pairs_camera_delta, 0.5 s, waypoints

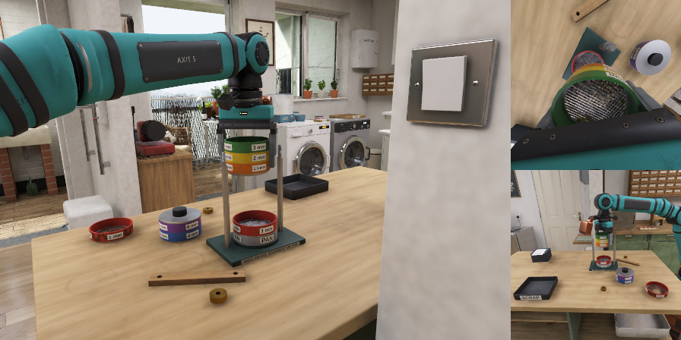R -17 -20 735, 2 97 23, -98 -3 22, 100. Base. Camera 342, -2 -97 -23

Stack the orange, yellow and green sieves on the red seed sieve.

position x=+16 y=+95 z=+1 rotation rx=+0.0 ry=+0.0 rz=-0.1 grip=-10 | base forward=+0 left=+0 turn_left=+0.0
